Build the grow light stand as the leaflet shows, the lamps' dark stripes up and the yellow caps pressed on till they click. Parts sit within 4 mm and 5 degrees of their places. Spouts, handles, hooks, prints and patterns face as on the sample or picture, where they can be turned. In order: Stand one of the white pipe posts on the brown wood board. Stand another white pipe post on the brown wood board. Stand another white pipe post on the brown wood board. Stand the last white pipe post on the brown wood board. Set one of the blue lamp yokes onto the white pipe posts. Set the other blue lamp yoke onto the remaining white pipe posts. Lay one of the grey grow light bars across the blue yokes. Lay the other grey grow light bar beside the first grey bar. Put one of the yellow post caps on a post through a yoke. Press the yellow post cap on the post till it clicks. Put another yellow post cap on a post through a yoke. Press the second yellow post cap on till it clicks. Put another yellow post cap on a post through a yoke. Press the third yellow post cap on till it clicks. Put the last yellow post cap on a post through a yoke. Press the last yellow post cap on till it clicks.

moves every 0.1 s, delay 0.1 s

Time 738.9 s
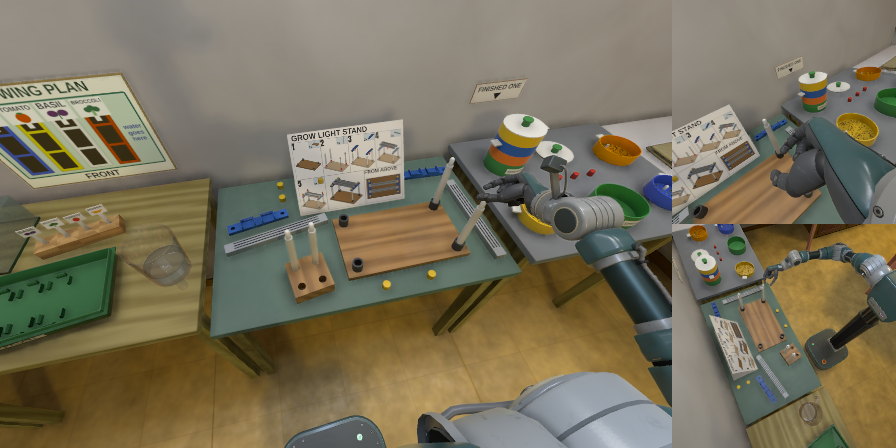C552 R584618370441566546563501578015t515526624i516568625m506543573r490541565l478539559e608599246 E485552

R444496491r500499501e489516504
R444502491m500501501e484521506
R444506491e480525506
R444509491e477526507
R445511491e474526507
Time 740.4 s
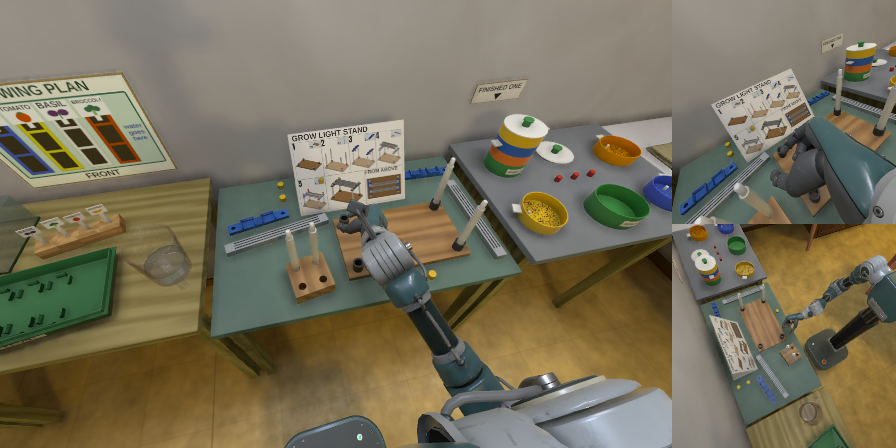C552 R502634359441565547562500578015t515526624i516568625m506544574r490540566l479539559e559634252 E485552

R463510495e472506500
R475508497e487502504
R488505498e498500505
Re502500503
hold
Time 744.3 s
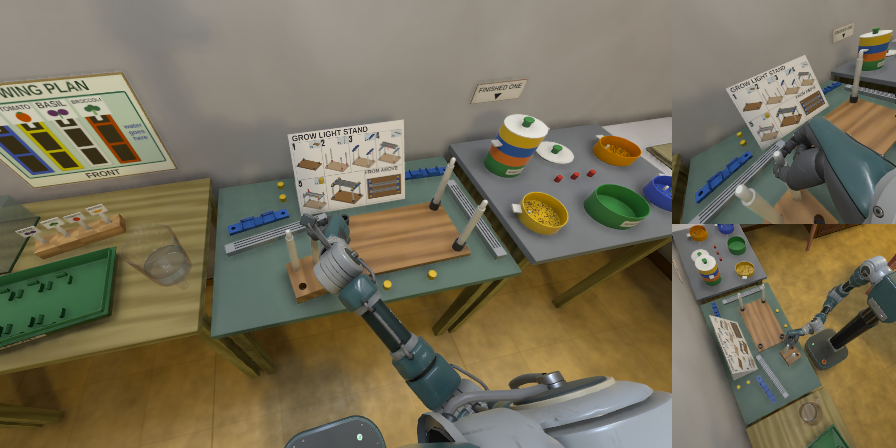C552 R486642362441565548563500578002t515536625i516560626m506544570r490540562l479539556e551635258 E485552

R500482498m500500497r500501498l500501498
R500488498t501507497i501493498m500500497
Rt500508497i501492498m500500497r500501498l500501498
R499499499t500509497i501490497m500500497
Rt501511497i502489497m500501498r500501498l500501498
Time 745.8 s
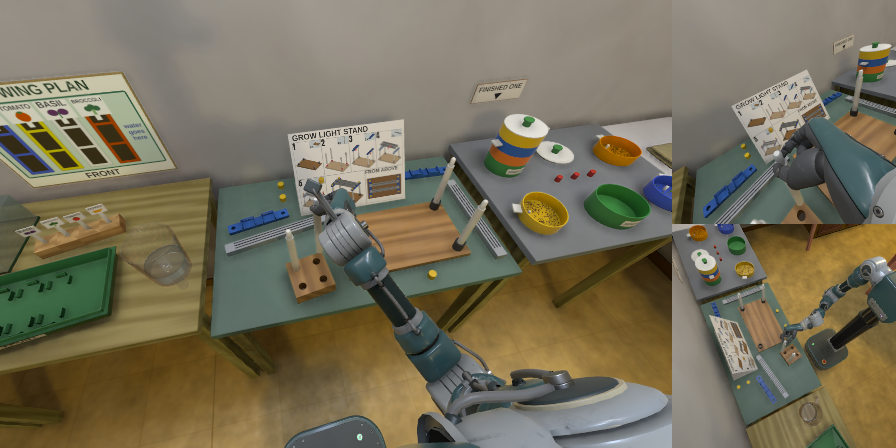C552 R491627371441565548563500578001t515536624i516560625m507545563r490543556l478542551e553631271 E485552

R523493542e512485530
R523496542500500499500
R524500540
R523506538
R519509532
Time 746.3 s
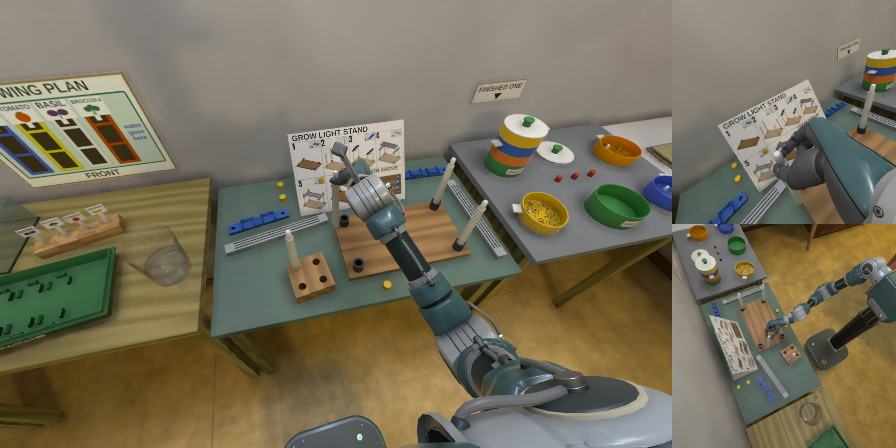C552 R504625393441566547562500578001t515536624i516560625m507545563r490543556l478542551e557624284 E485552

R513510522
R507508511
hold
R500500499
hold
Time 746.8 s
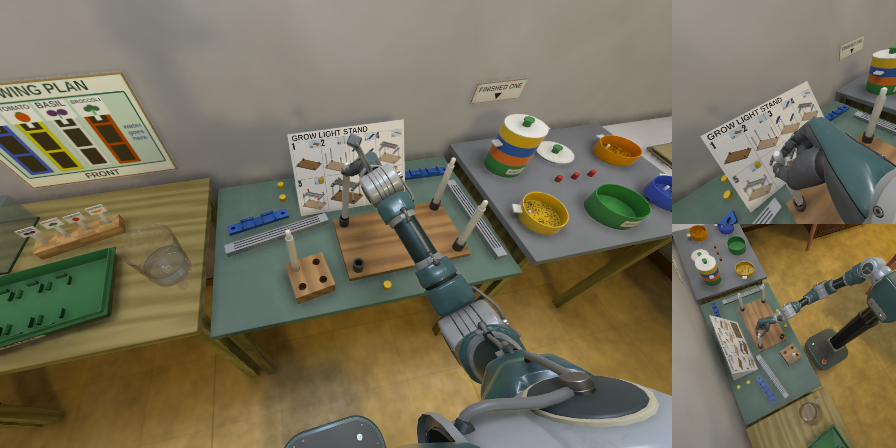C552 R509629402441565547562500578001t515536624i516560625m507545563r490543556l478542551e558623287 E485552

hold
hold
hold
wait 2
R498498498
hold
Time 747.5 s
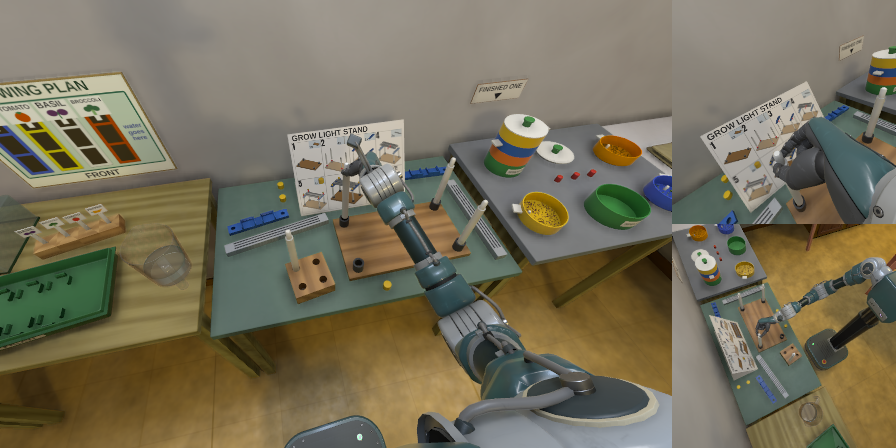C552 R509629402441565547563500578001t515536624i516560625m507545563r490543556l478542551e558623287 E485552

hold
hold
R499503498501500500500
R498507498
R498509498
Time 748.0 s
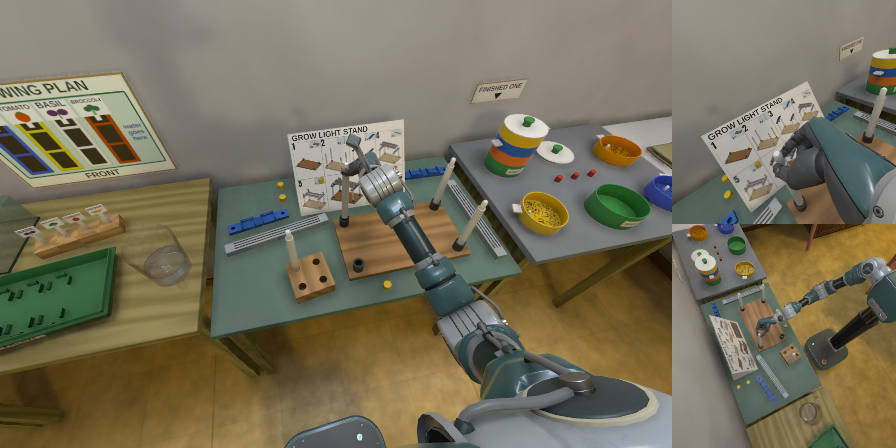C552 R509630401441565548563499578001t515536624i516560625m507545563r490543556l478542551e557623286 E485552

R499507499
R500505499
hold
hold
R499501498500500500500
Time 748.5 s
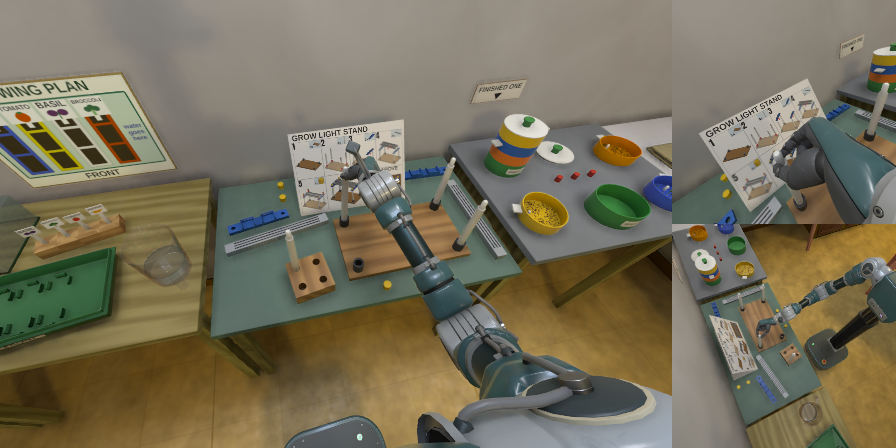C552 R508633402441565548562499578001t516536624i516560625m507545563r490543556l478542551e557624286 E485552

hold
hold
R500506499
R500512499
R500518498
R499521498
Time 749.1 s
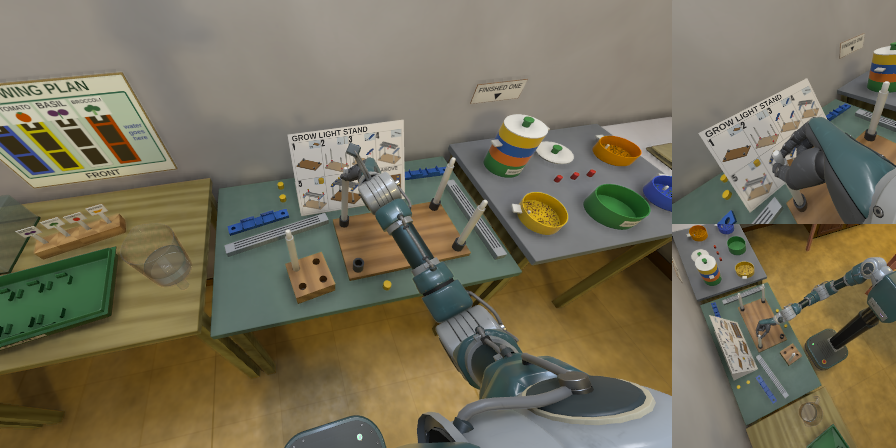C552 R508635402441564549562498578001t517536624i516559625m507545563r490543556l478542551e557624285 E485552

R499522499e501501498
R499522499e501501498
R500521498
R499519497
R499516497
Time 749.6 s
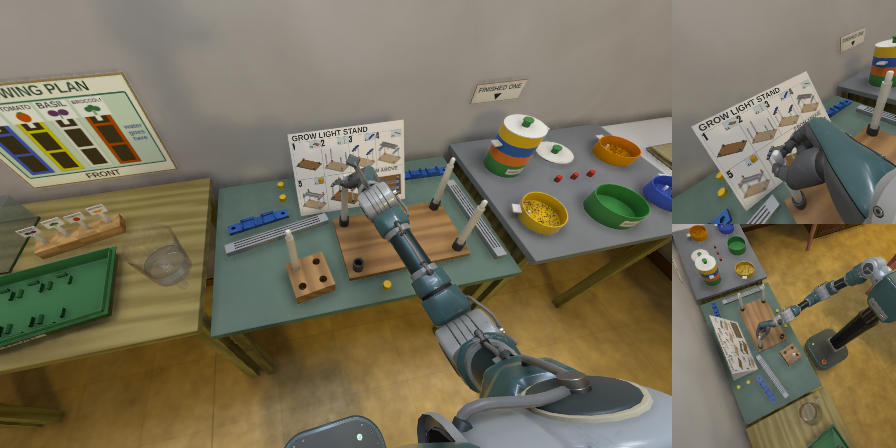C551 R509641403440563549562498578001t518536624i517559625m507545563r490543556l478542551e556625285 E485552

R499516498497500499500
R499516498
hold
R499514498
R499507498
R499500498t499510497i501491497
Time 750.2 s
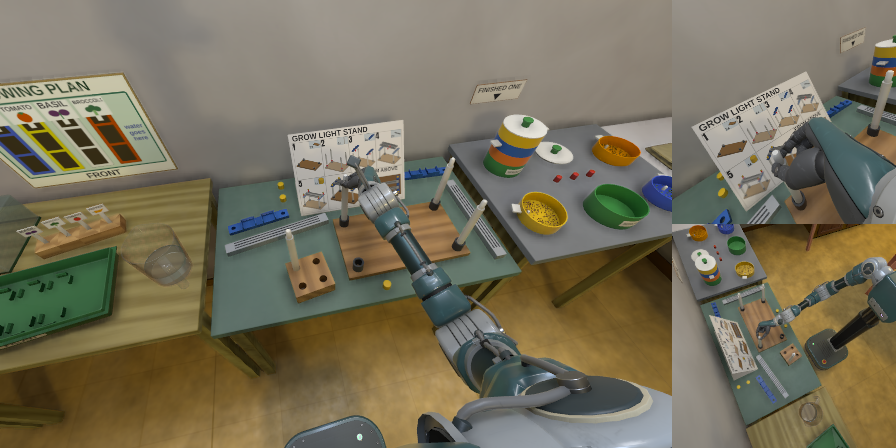C551 R509641403441564549562498578001t518536624i517559625m507545563r490543556l478542551e557625285 E485552

R498499498t500503499i500497499
R498499498t501499500i500501500
Rt501499500i500501500
R499498498t501498500i500502500
R499497498t500498500i500502500
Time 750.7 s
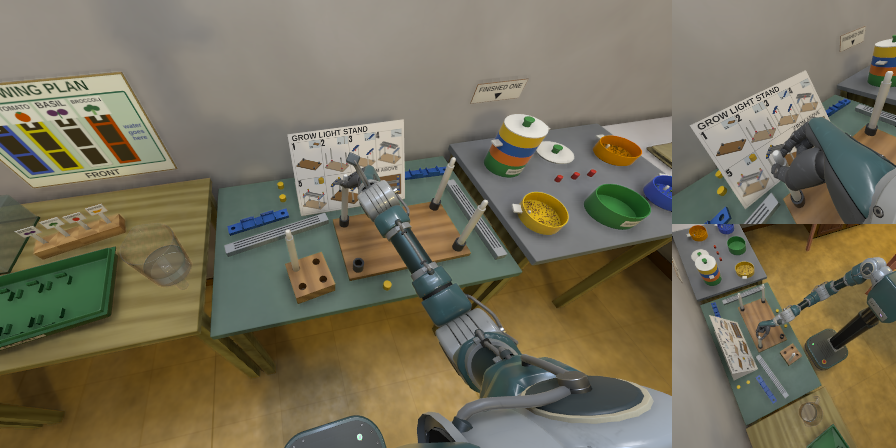C552 R509640402441565548562499578004t518534625i517561625m507545563r490543556l478542551e557625284 E485552

R500496498t500493500i500506500m500500502r500499501l500499501
R504492495t498493500i499506500m500499505r500500503l500500503
R510487490t498497500i499502500m500498507r500499504l500499504
R512485481500499500500t498497500i499502500m500499507r500498507l501498506
R509487473500498500500m500500506
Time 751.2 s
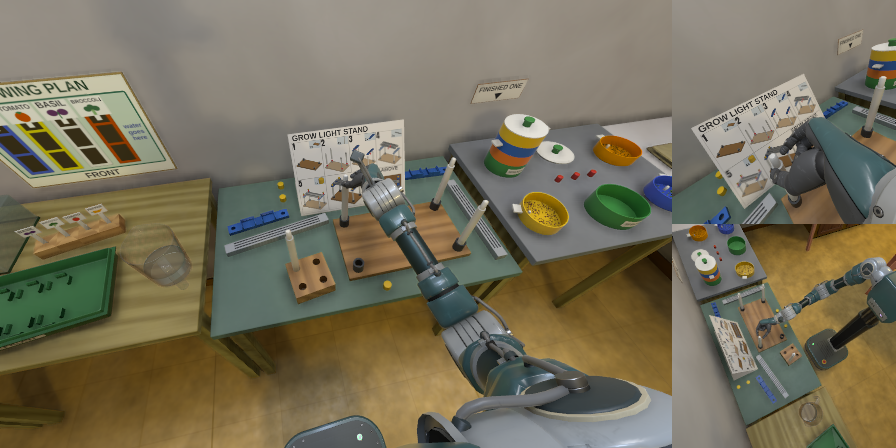C552 R512636398441565547562499578012t516528625i516567625m507543570r490541561l478541555e561625281 E485552

R499490464500497500500m500500502r500499505l500499502
R488493456500497500500m500500502r500500502l500500502e512507475
R477496454500497500500r500500502e504509474
R470498456500497500500e495510476
R465500459500497500500e488510478
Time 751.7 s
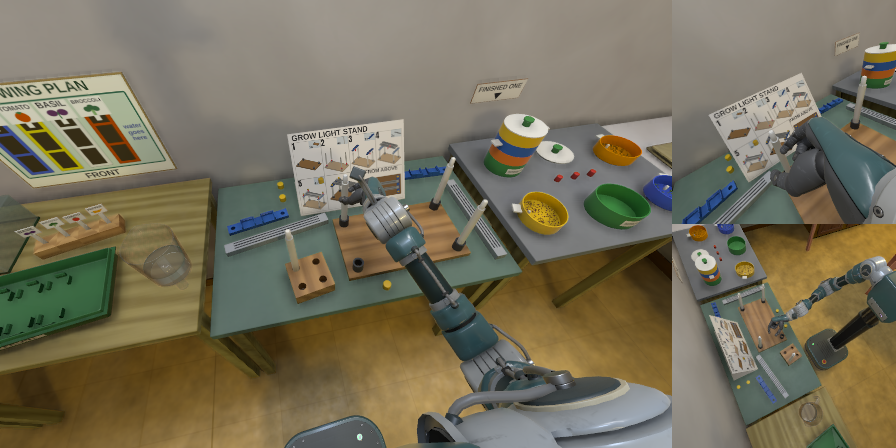C552 R505633377439565545558499581015t515526625i516568625m507543573r490540566l478540559e564629269 E485552

R463502461500497500500l501499501e485510480
R461503463500496500500e484510482
R460503465500495501500e483509483
R461505468500495500500e483507485
R464506472500495500500
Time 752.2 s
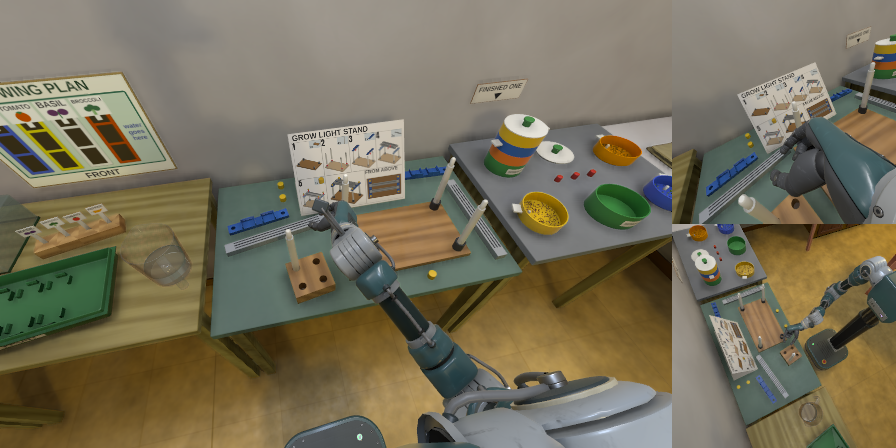C552 R486635359436565540553499585015t515526625i516568625m507543574r490540566l479539560e555634260 E485552

R471507480500495500500
R480507488500496500500
R490505495
hold
hold
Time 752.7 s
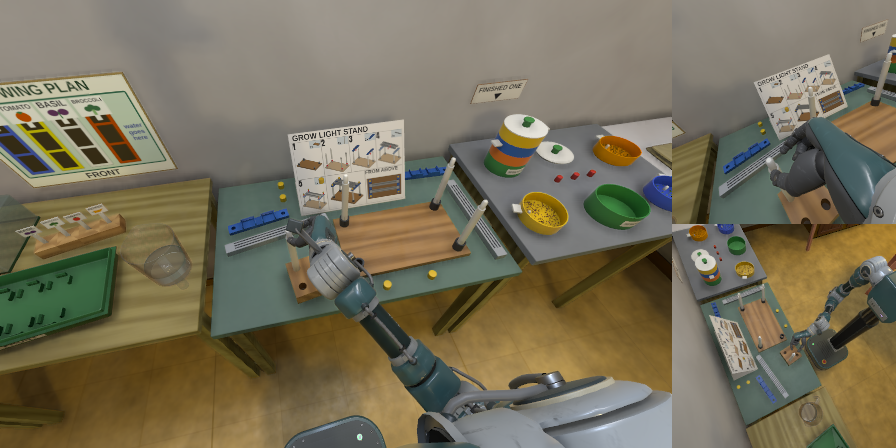C552 R477638354434565537548499588015t515526625i516568625m507543574r490540566l479539560e551635257 E485552

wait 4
R496504500t500503500i500499500
R493509502500499500500t500507499i500495499m500500499r500500499l500501499
R490512503t500502500i500499500m499500501r500500499e497500504
R490512504t500505499i500495499m499500500l500500499e501498509
R491509503t499497500i499501500m500500501r500500501l500500501e502498511
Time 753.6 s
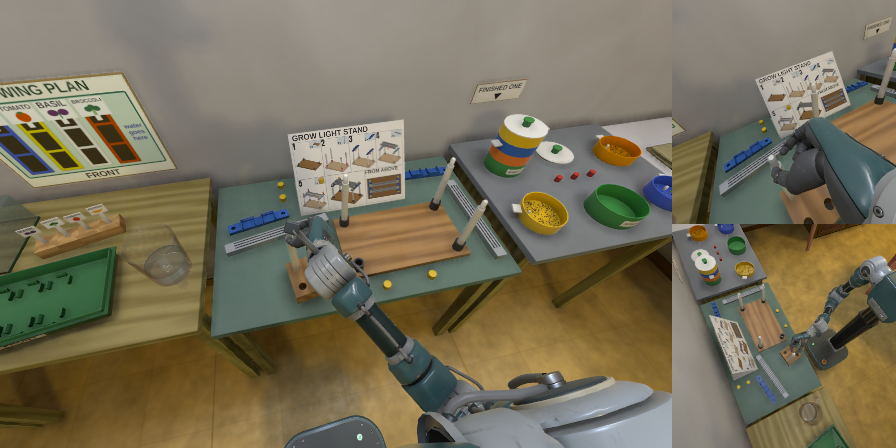C552 R474641355434565536547500588009t515530624i516566625m506543574r490540565l479540559e550635259 E485552

R492507502r500500501e502498510
Re501499506
hold
hold
Rt500503500i500499500
Rt500505500i500497500
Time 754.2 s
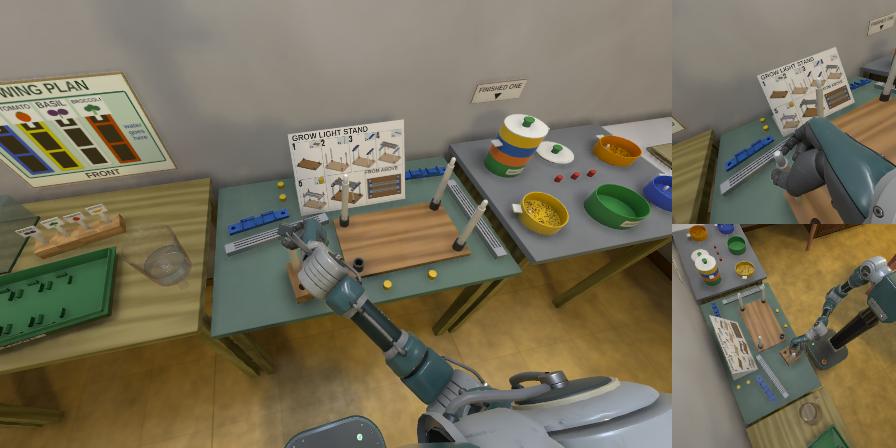C552 R472644356433565536547499588012t515528624i515566625m507543574r490540566l478539560e551634261 E485552

hold
Rt500504500i500497500
Rt500504500i500497500
Rt500504500i500497500
Rt500504500i500497500
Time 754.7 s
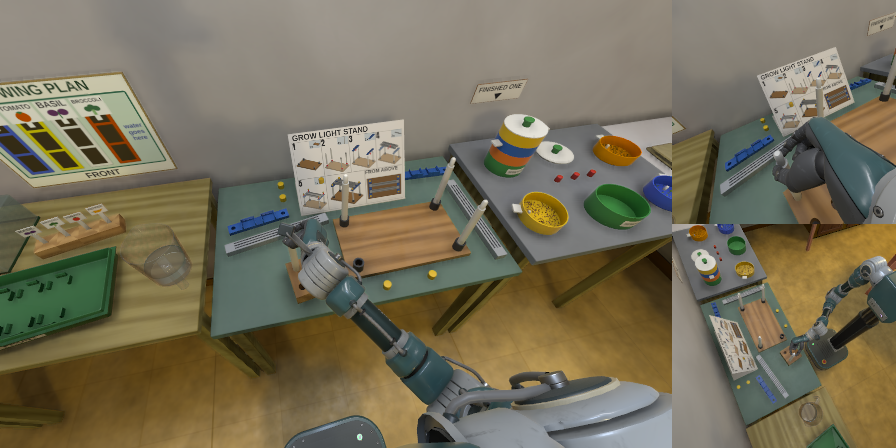C552 R472644356434565536547499588004t515534624i515562625m507543574r490540566l478539560e551634261 E485552

Rt500504500i500496500
Rt500503499i500497499r500500499l500500499
Rt501507497i501493497m500500498r500500497l500500498
Rt501512496i502489496m500500497l501500497
Rt501512496m500500497r500500497
R499498499m500500497r500500497l501501497
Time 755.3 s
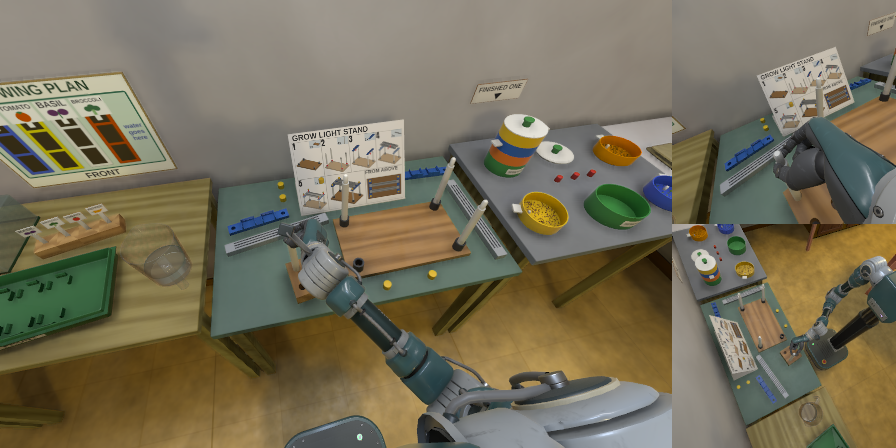C552 R472644356434565536547500588000t515537624i516560625m507543572r490540564l479539558e551634261 E485552

R499493499m500500497r500500497
R499487499m500500497r500500497l500500498
R499483499i502489496m500500497r500500497l500500498
R500482499
R500488499m500500497r500501497l500501498
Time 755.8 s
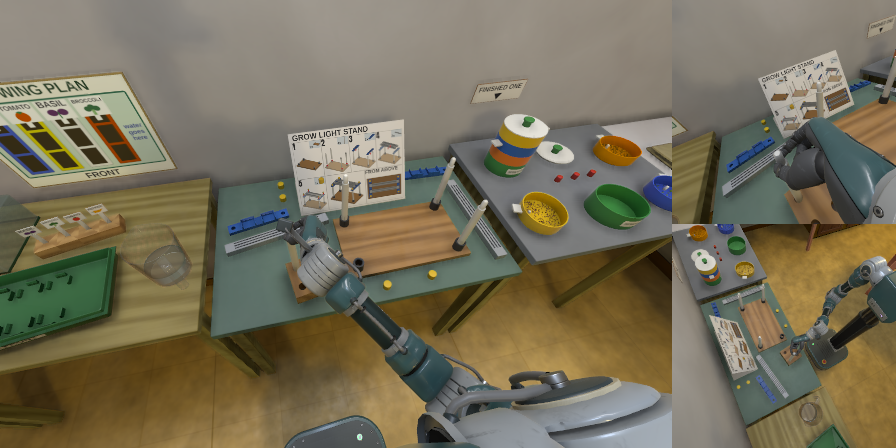C552 R472639356434565536547500588000t515537624i516560625m507544568r490540559l479540554e550634263 E485552

R499495499
R499499499i501489497m500500497l500501498
hold
R499498499t502511496m500501498r499501499
R499490499
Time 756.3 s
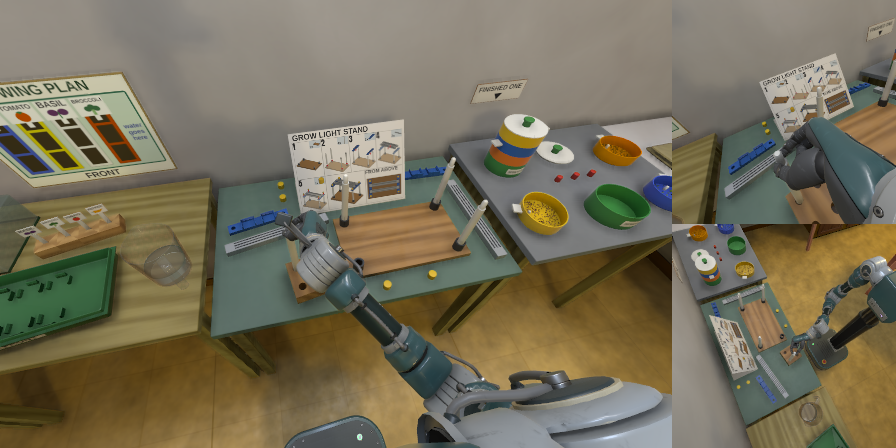C552 R472637356434565536547500588000t515537624i516560625m507544564r490541557l478541551e550634263 E485552

R500481499e500498509
R505477499r500502499e503497510
R512478500500501500500e507497508
R526482501500503500500e515496502
R538487501500505500500e523496496
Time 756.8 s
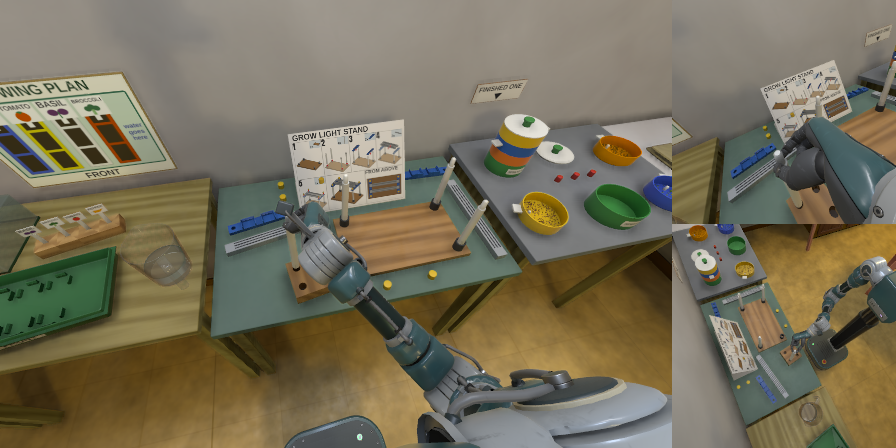C552 R475627357434565537548500588000t515537624i516560625m507545563r490543556l478541551e553633266 E485552

R546492501500506500500e529495491
R548495501500506501500e531494489
R549499501500506500500e534493486
R549502501500506500500e534491485
R548504501500505500500e534489483
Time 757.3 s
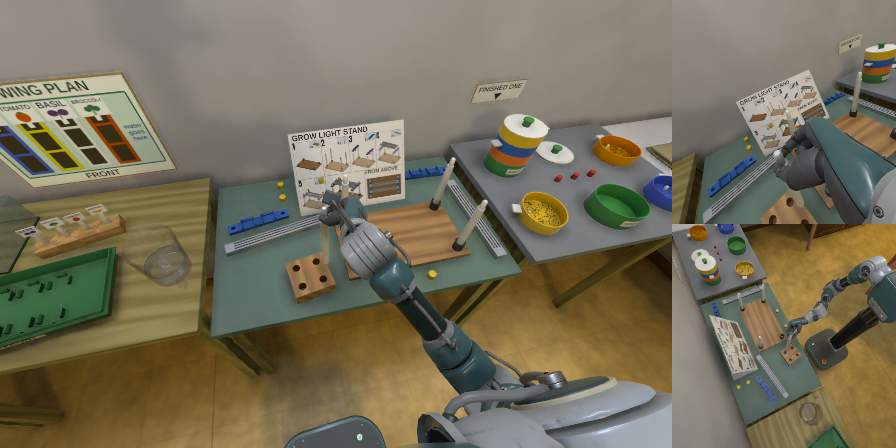C552 R500625358438565543557500582000t515537624i516560625m507545563r490543556l478541551e569629260 E485552

R544506501500504500500e531489482
R534508500501503499500e523491484
R522509500501503499500e514494488
R510506499500502500500
R503502499
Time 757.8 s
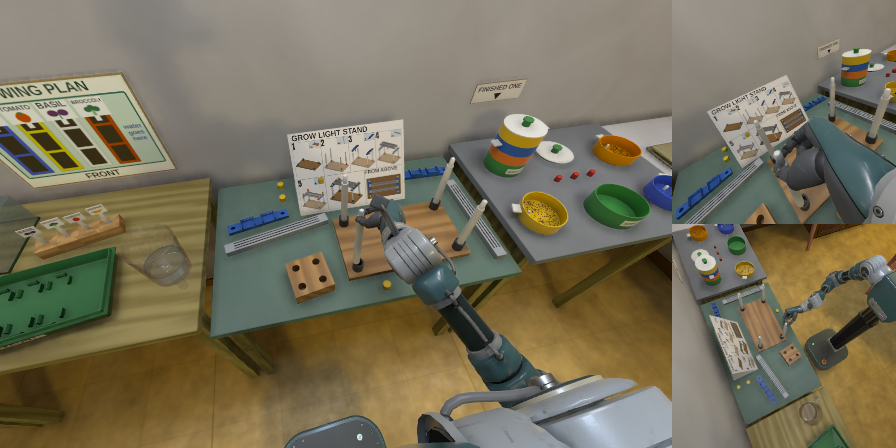C552 R517629359441565548562499578000t515537624i516560625m507545563r490543556l478541551e578626253 E485552

hold
hold
hold
R498503498501500499500
R497508498502500499500
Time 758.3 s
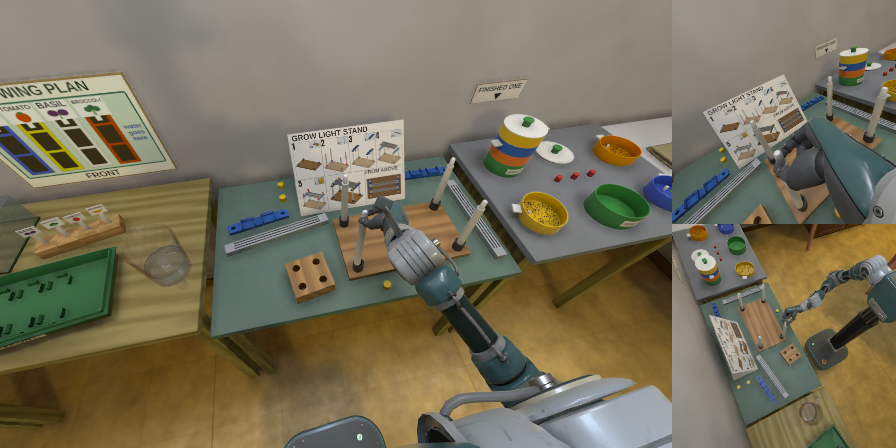C552 R518629359441565548562500578000t515537624i516560625m507545563r490543556l478541551e579626253 E485552

R498511498502500500500
R499509498
R500506498
hold
R499503499t500510497
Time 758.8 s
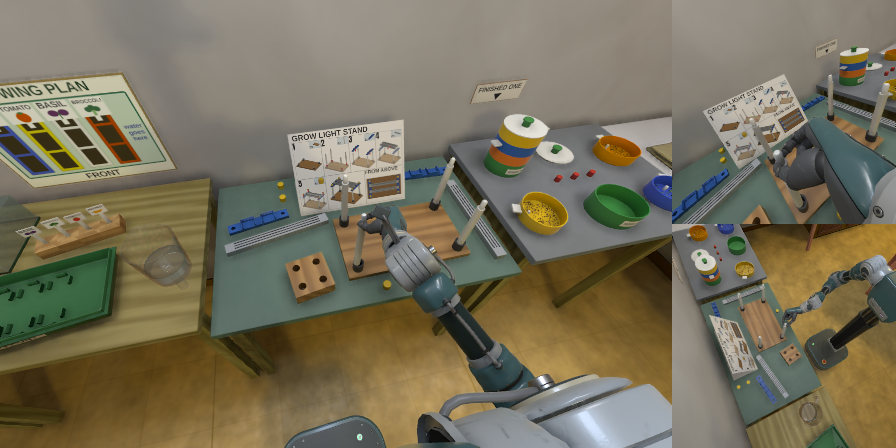C551 R518632359440563549562498578000t516537624i516560625m507545563r490543556l478541551e578627250 E485552

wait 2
R498497499
R499492499
hold
R499496499
hold
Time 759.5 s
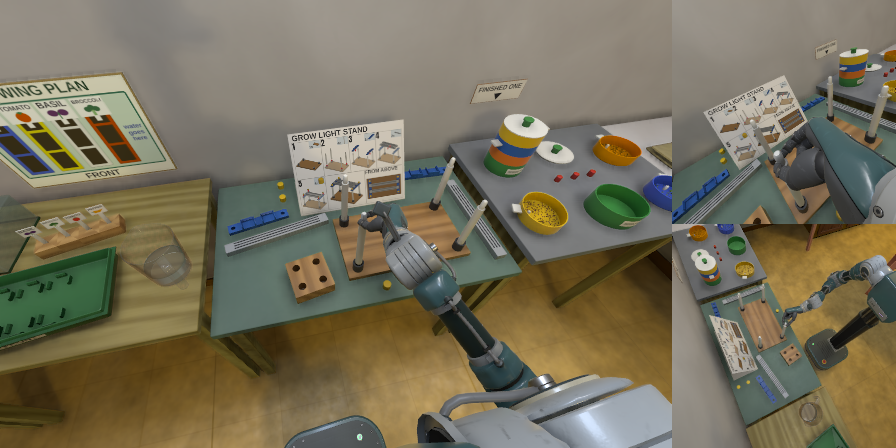C552 R518630359441564549562498578001t515537624i516560625m507545563r490543556l478541551e578626251 E485552

hold
R499501499
R499504499501500499500
R500506499
R500506498
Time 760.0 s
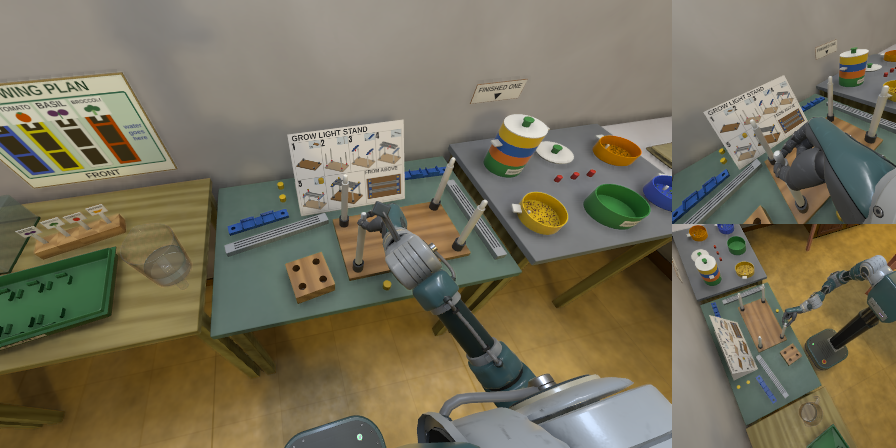C552 R518632359441564549562497578001t515537624i516560625m507545563r490543556l478541551e577627250 E485552

R499504499
R499503499
hold
hold
hold
R499498499
